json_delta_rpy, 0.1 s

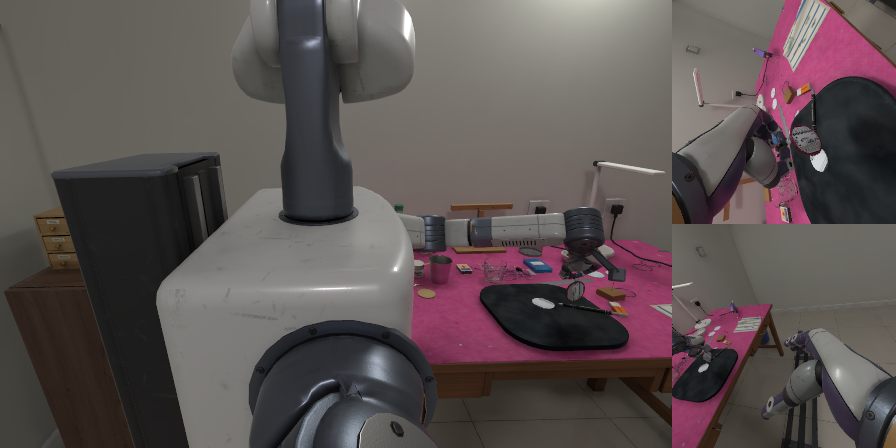R 508 -66 305, 10 74 -67, 99 -11 2, 96, tips 15 -12 123, 21 106 124, 4 106 125, -13 107 122, -28 104 102. L 661 430 126, -11 50 -86, -97 -23 -2, 0, tips 17 -35 106, 19 -56 107, 7 -43 67, -10 -42 60, -22 -41 54. Base. Camera 70 -315 533, -1 95 -32, 100 0 -3

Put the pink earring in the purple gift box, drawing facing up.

{"left": {"position": {"x": -9.5, "y": 8.6, "z": 12.9}, "rotation": {"roll": 0.3, "pitch": 0.2, "yaw": 1.1}}}
